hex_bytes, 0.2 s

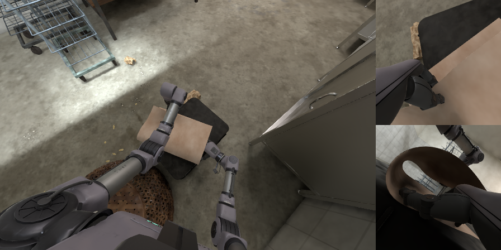R 88 850 176, -46 78 43, -56 -63 54, 33, tips 98 35 86, 24 83 126, 5 83 126, -14 78 121, -31 62 110. L -102 748 348, -24 76 -60, -28 -65 -71, 0, tips 13 -41 125, 21 -55 127, 5 -51 127, -11 -49 123, -28 -49 109. Base. Head 20 69. Camera 1118, 0 93 37, 100 0 0

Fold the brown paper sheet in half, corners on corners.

8117F97FB800800800A048008008008008008008008008008008008008008008007FD6EF8A7800800800FFF800800800800800800800800800800800800800800800800800800800800
